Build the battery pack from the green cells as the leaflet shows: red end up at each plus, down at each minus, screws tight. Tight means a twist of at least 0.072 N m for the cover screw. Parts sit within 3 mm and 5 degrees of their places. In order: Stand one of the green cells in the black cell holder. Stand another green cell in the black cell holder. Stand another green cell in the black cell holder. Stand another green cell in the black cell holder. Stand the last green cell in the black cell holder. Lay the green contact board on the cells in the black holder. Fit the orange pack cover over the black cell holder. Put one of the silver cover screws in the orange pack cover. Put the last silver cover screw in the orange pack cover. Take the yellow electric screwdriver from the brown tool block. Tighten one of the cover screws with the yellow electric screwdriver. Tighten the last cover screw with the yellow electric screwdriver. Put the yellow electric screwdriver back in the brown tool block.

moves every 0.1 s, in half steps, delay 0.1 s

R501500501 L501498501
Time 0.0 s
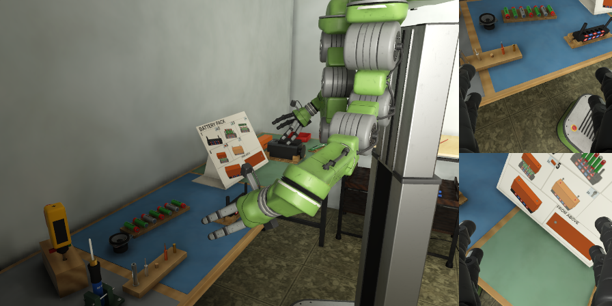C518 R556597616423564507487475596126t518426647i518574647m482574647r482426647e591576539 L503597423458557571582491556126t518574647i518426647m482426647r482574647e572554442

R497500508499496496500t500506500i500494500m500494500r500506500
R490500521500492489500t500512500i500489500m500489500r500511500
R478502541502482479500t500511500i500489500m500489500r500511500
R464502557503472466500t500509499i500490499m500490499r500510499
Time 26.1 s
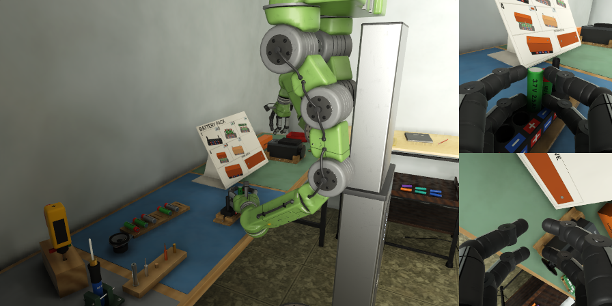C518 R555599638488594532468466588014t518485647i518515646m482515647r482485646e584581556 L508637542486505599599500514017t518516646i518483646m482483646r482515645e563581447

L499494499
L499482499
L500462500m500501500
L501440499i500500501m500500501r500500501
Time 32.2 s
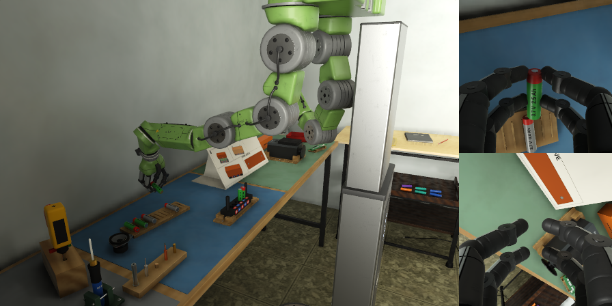C518 R555599638488594532468466588014t518485647i518515646m482515647r482485646e584581556 L424630554493589545572473564011t519512645i518485646m482485646r482512644e495562489

L496472585566512525500
L507472579565512527500
L526476570563514528500
L544476560560514531500
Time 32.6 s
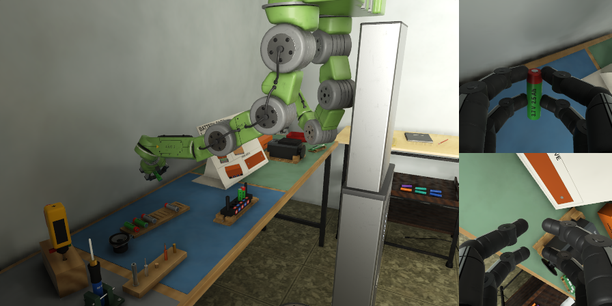C518 R555599638488594532468466588014t518485647i518515646m482515647r482485646e584581556 L422624574487559580583462541011t519512645i518485646m482485646r482512644e496568488

L566478545559516532500
L587480530555520533500
L605484507546522533500
L618486486538524530500
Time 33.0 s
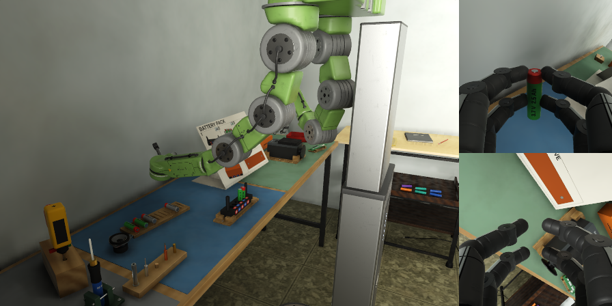C518 R555599638488594532468466588014t518485647i518515646m482515647r482485646e584581556 L434618585489520597594469517011t519512645i518485646m482485646r482512644e502577487

L622490465528524526500
L621494450521524522500
L618498435514524517500
L614500428508524514500
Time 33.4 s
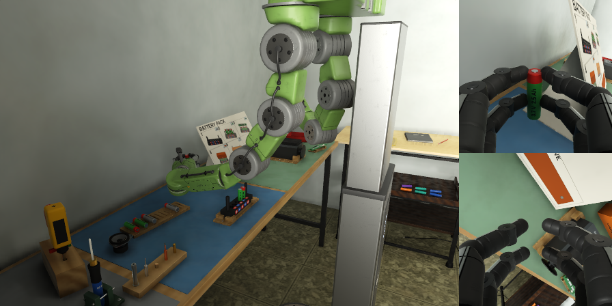C518 R555599638488594532468466588014t518485647i518515646m482515647r482485646e584581556 L458616579503500600599486497011t519512645i518485646m482485646r482512644e516584479

L609502420504524513500
L603506414500522511500
L599508410498520510500
L596510407496520507500
